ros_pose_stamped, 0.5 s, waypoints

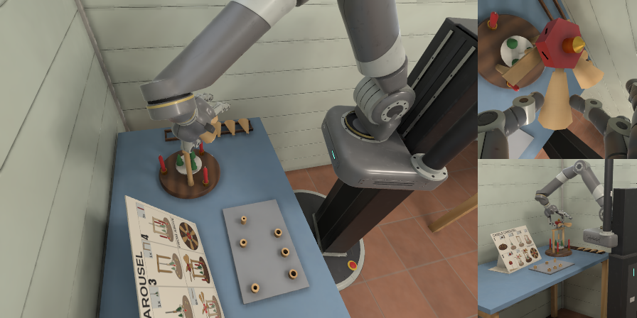R 559 42 275, -11 -56 -82, -42 -72 55, 34, tips 0 -31 176, 30 102 173, 0 27 178, -30 100 174. Base. Camera 473 573 774, -4 -65 -76, -100 -1 6
pose: {position: {x: 0.5588, y: 0.0419, z: 0.2754}, orientation: {x: 0.928, y: -0.222, z: 0.012, w: 0.301}}
gripper: {position: 0.0344}
thumb: {thumb_x: 0.0000, thumb_y: -0.0309, thumb_z: 0.1757}
index: {index_x: 0.0303, index_y: 0.1016, index_z: 0.1733}
middle: {middle_x: 0.0000, middle_y: 0.0268, middle_z: 0.1781}
ring: {ring_x: -0.0303, ring_y: 0.1000, ring_z: 0.1735}
base: {forward: 0.0000, left: 0.0000, turn_left: 0.000}

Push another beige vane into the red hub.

pose: {position: {x: 0.5523, y: 0.0176, z: 0.2749}, orientation: {x: 0.949, y: -0.065, z: 0.062, w: 0.303}}
gripper: {position: 0.0198}
thumb: {thumb_x: 0.0000, thumb_y: -0.0269, thumb_z: 0.1749}
index: {index_x: 0.0303, index_y: 0.1013, index_z: 0.1735}
middle: {middle_x: 0.0000, middle_y: 0.0206, middle_z: 0.1768}
ring: {ring_x: -0.0303, ring_y: 0.1007, ring_z: 0.1737}
base: {forward: 0.0001, left: 0.0000, turn_left: 0.000}
